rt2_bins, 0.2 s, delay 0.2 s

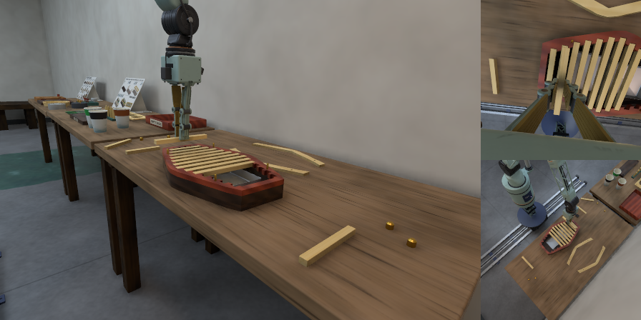R 735 73 123, 0 1 -100, -2 -100 -1, 17. Camera 273 -741 307, 64 71 -29, 75 -66 4

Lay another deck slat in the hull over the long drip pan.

0 130 91 128 128 128 127 255
